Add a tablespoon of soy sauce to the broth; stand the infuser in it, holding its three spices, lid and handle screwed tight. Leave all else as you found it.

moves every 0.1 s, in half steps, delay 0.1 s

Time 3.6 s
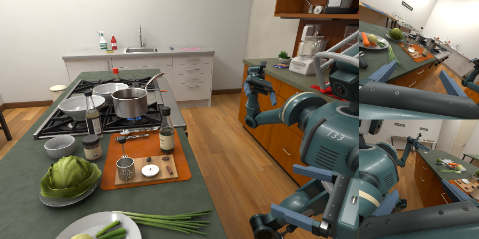C526 R584583466488529405406466502110e605639534 L556585342429519568564477573110e622645299

hold
R500496500 L500496500
R500490500e500490500 L500488500e500490500
R500478500e501480498 L500478500e502478501
R500468500e501470498 L500470500e501468503
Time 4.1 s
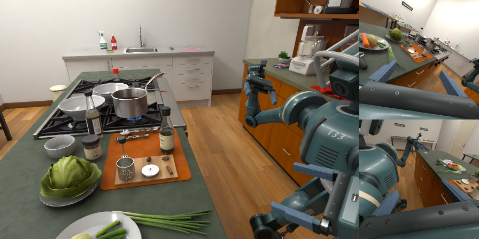C526 R584581466488529405406466502110e605638534 L556583342429519568564477573110e622643298

R500460500e500460500 L500460500e500460500
R500452500e498452504 L500452500e497452496
R500446500e496446507 L500446500e496448494
R500454500e498452504 L500452500e499454497
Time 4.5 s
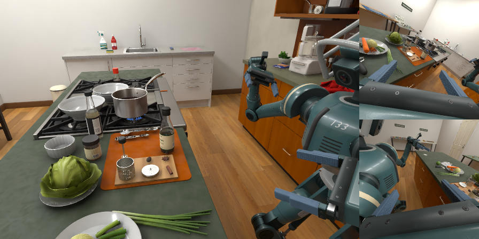C526 R584571466488529405406466502110e605629535 L556573342429519568564477573110e622635298

R500460500e500460500 L500460500e500460500
R500464500e501464498 L500464500e501464503
R500462500e501462498 L500462500e502462501
R500460500e500460500 L500460500e500460500
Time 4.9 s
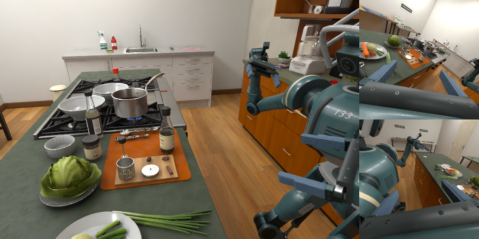C526 R584562466488529405406466502110e605619535 L556564342429519568564477573110e621625298

R500460500e500460500 L500460500e500462500
R500460500e500460500 L500460500e500460500
R500458500e500458500 L500458500e500458500
R500458500e500458500 L500458500e500458500
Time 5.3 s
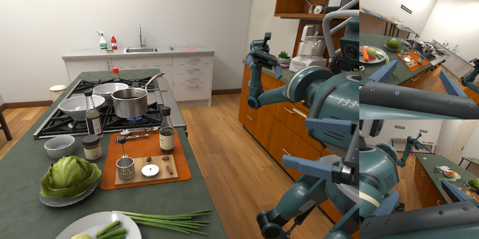C526 R584554466488529405406466502110e605610535 L556556342429519568564477573110e621616298

R500460500e500460500 L500460500e500460500
R500462500e500462500 L500462500e500462500
R500462500e500462500 L500462500e500462500
R500462500e500462500 L500462500e500462500
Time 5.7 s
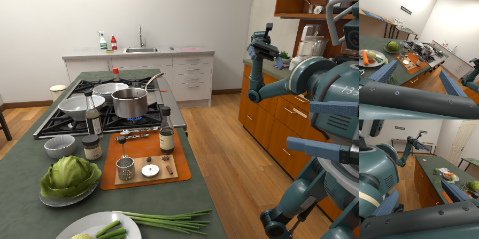C526 R584544466488529405406466502110e605601535 L556546342429519568564477573110e621607298

R500462500e501464498 L500462500e500464500
R500462500e501462498 L500462500e499462502
R500462500e501464498 L500462500e501462503
R500468500e503470495 L500468500e504468506
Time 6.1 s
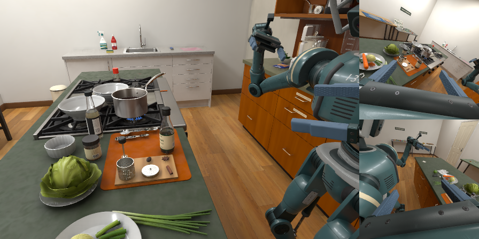C526 R584537466488529405406466502110e605593535 L556538342429519568564477573110e621598298

R500478500e504480493 L500478500e504478506
R500490500e502490496 L500490500e503488504
hold
hold
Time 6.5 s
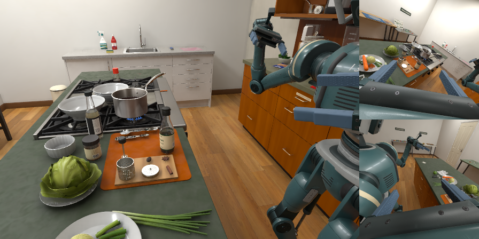C526 R584532466488529405406466501110e606588534 L556533342429519568564477573110e622593299

hold
B501498500
B502495501
B503491502
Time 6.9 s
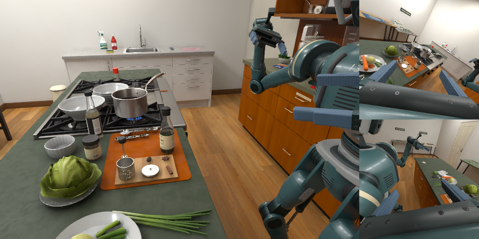C526 R584532467488529405406466501110e605588534 L556533343429519568564477573110e622593299

B504488502
B505485502
B507482503
B508479504
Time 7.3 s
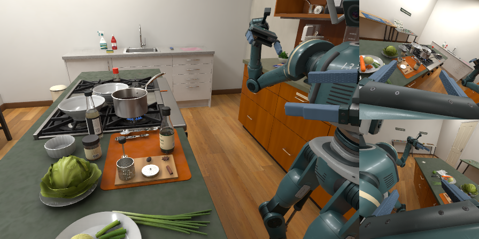C526 R581532472489529405406466501110e603588539 L554533348429519568564477573110e620593304

B509476504
B509474504
B510472505
B511469506
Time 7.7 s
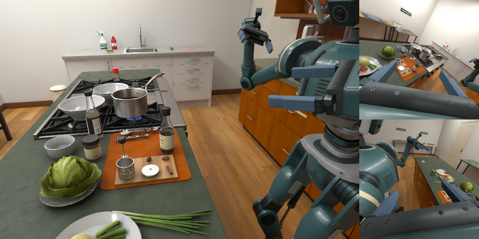C526 R576532481490529405406466500110e597588548 L550533357428519567563477574110e617593313

B512467506
B513466506
B514465506
B514463506
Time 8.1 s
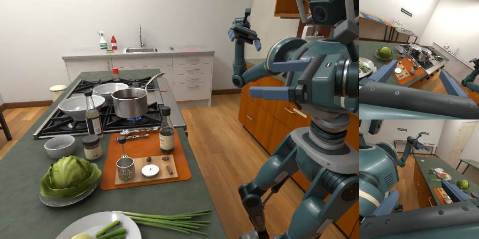C526 R568532494492529405406466498110e588588561 L545533369427519566561477575110e613593327

B514462506
B514462506
B514462507
B514462507
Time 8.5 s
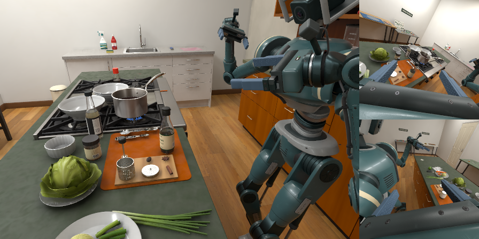C526 R559532509493529405406466496110e578588576 L538533384426519564560477577110e607593342

B514462507
B514462506
B513463506
B513465506
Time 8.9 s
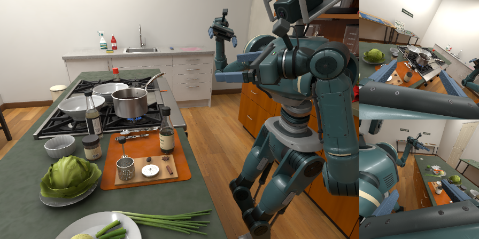C526 R551532522495529405406466494110e567588591 L533533396424519563559477578110e601593358

B513466506
B512468505
B511470505
B510472505
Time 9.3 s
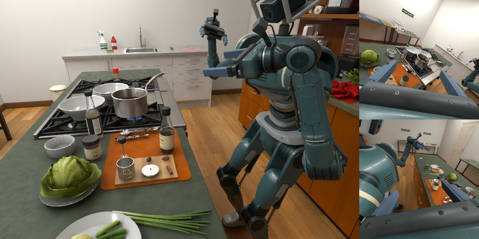C526 R541532536497529404406466493110e557588604 L525533410423519561557477579110e596593371

B509474505
B508477504
B507480503
B507483503
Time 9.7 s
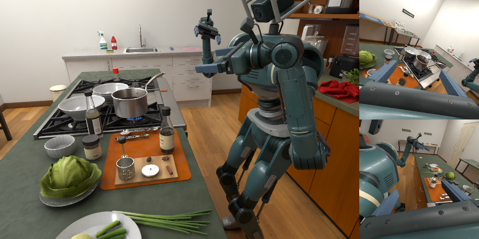C526 R535532546498529404406466491110e550588614 L521533419422519560556477580110e591593382

B506486502
B504489502
B502493501
B501496501
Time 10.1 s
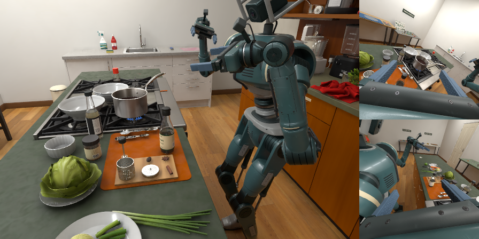C526 R531532550499529404406466491110e545588620 L518533424422519560555477580110e589593388

hold
hold
hold
R485514472501500498460 L496518503498498499480
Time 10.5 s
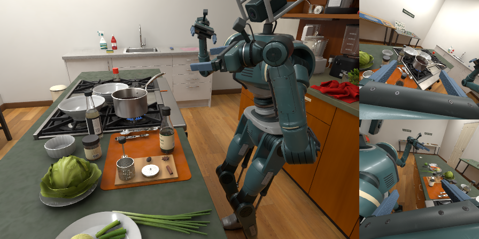C526 R531532551499529404406466490110e545588621 L518533424422519560555477580110e588593389

R467530444503498495460 L492538507496498500500
R459538429502498492460 L488552507496498500500
R455538423502500492460 L487560509496496500500
R456540421504500493460 L488562512493496501500
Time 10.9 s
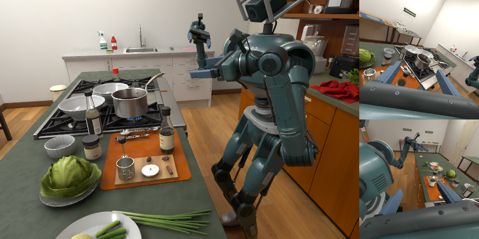C526 R524538538502531405405471489083e543588620 L516542426421520558554479582090e590598392

R454540420504498493460 L487562509494496499500
R453540419502498492464 L487562509494498499500
R453540419501500494500 L487562509494498499500
R454540420503500495500 L486562511494496499500
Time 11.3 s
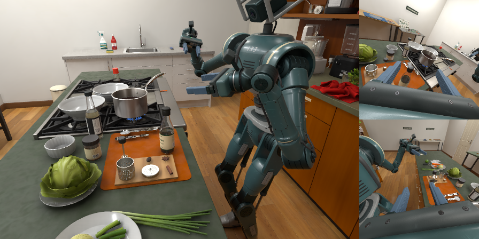C526 R513547521505533406404477487047e536587615 L513556428419523555552483584090e596607400

R454540422504500493500e458516440 L486560511493496501500e522532542
R452540421502500492500 L487562509493496501500e521530544
R453542419502500492500 L487562509494496499500
R453542419504500493500 L488560510496496500500
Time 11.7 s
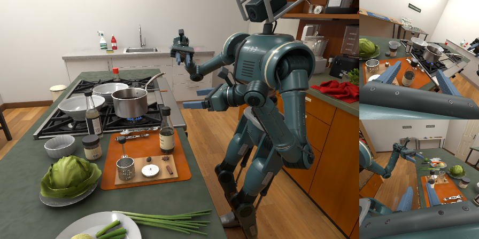C526 R504555506507534406403482486034e527590602 L510567430418525551550487586090e601614409

R453540419504500493500 L488560512496498500500
R453540419504500493500 L488562512494498499500
R451540418504500493500 L487562509494496499500
R453542419502500492500 L487562509494496499500
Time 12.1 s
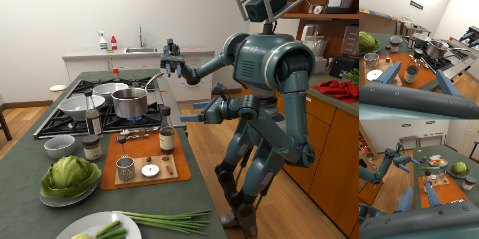C526 R492565486510536407402489485034e520592588 L507583433416527548547491588090e607618417

R453542419502500492500 L488562510494496499500
R451540418504500493500 L488560512494496499500e518512540
R453540419504500493500 L486560511493498501500
R453542419504500493500 L487558509495498502500
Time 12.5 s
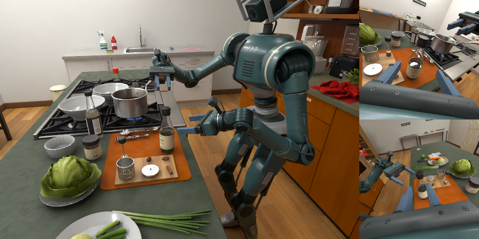C526 R482574469514537408401495484034e515591572 L504596435415529544544496589090e612620425

R454540422504500493500 L489552508496496500500
R463532435503500495500 L492540507
R472524453502500496500 L496526505498500499500
R484512474 L499514502498500499500
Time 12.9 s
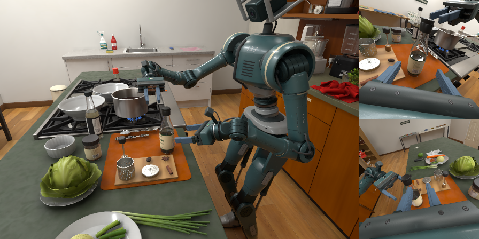C526 R473582454516538409402501483034e512587557 L502606436414530541543498590090e615622430

R494504490
hold
hold
hold
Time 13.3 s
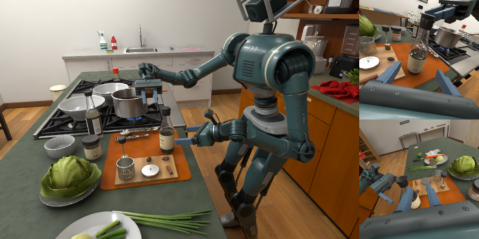C526 R471583452516538409401501483034e512585553 L502608436414530541543499590090e616622431

R501508489 L471508508
R504516478 L443516517500498500500
R504520473501502498500 L435518519
R503518475 L441518520e448510519
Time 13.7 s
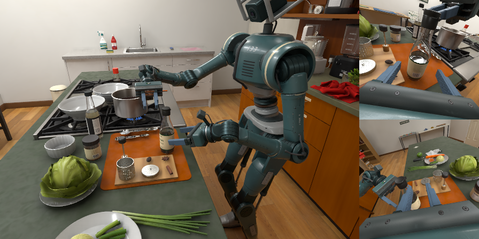C526 R472586449516538409401501483034e512586551 L494610439414530540542499591090e610623431

R503512479 L449518522
R503510484 L456516521
L474508512
hold
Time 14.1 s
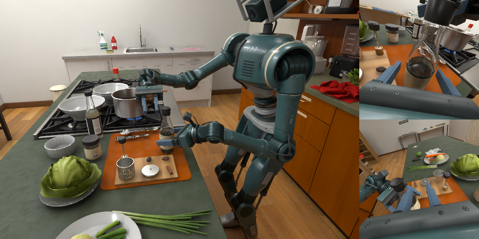C526 R472588444516538409401502484034e513586548 L483613443414530540542499591090e600624435

L500500500
hold
L500500500500500500460
L500500500500500500460
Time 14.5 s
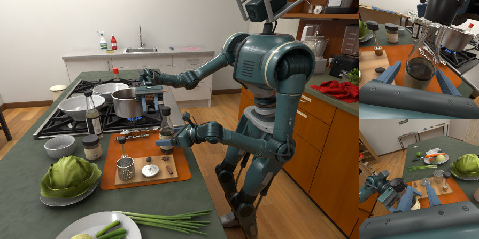C526 R472588444516538409401502484034e513586547 L483614443414530540542499591090e599624435

L500500500500500500460
L500500500500500500464
hold
hold
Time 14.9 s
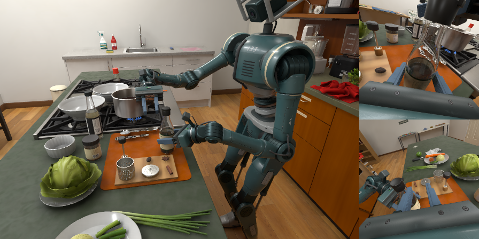C526 R472588444516538409401502484034e513586547 L483614443414530540542499591059e599624435

hold
hold
hold
hold
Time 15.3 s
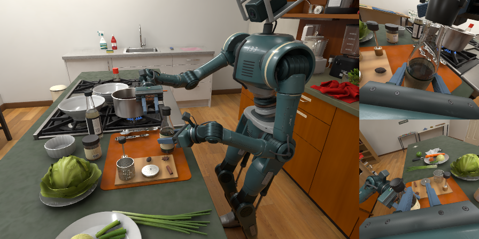C526 R472588444516538409401502484034e513586547 L483614443414530540542499591057e599624435

R512498484
R524498469
R526494470
R516490481
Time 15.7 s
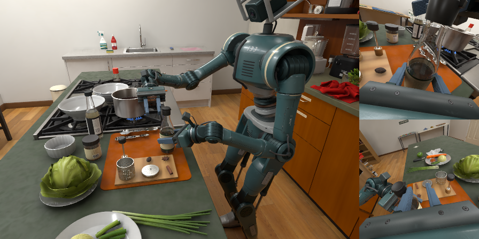C526 R475588440516538409401502484034e514586546 L483614443414530540542499591057e599624435

R509482491 L500502500
R504478495
R501474498e501496494 L500506500
R500468500e498494495
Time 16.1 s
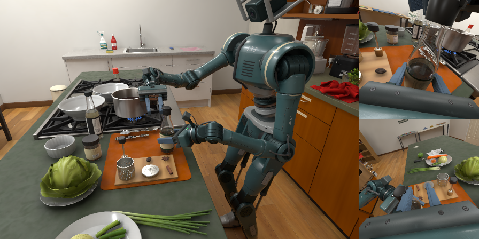C526 R477586438515539409401501484034e514585544 L483613443413529540542499591057e599624435

R500464500496500498500 L502514501
R499466502 L502516501
R499496502
hold
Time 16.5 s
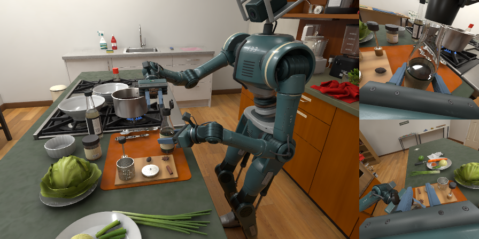C526 R477579438515538409401501484034e513583543 L483614443413530540542499591057e599625435

R500504500
hold
R502502501
R518500509 L500504500
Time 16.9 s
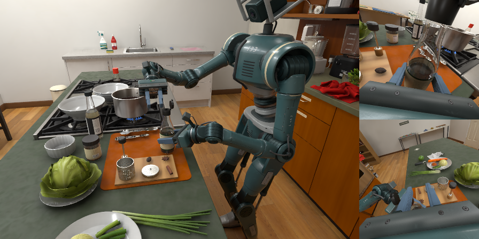C526 R477579438516538409401501484034e513583544 L483614443413530540542499591057e599625435

R537496516 L500500500
R547496518
R546498520
R537500516
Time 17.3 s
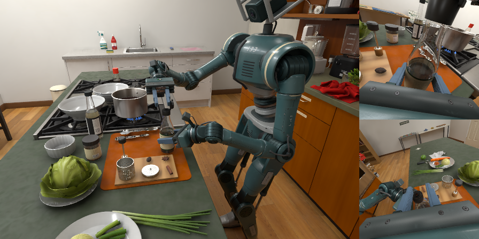C526 R485579441515538409401501484034e514587548 L483614443413530540542499591057e599625435

R524502510
R510500503
R493494496
R470486488
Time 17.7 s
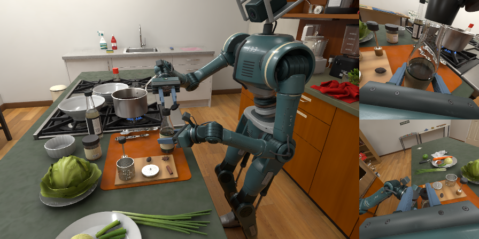C526 R489579443515538409401501484034e515590552 L483614443413530540542499591057e599625435

R453484482
R447488490
R453492501
R471496506
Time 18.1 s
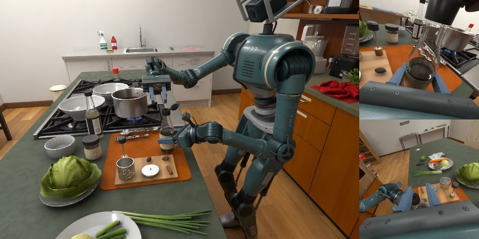C526 R479576441516538409401502484034e512584547 L483614443414530540542499591057e599625435

hold
hold
hold
hold
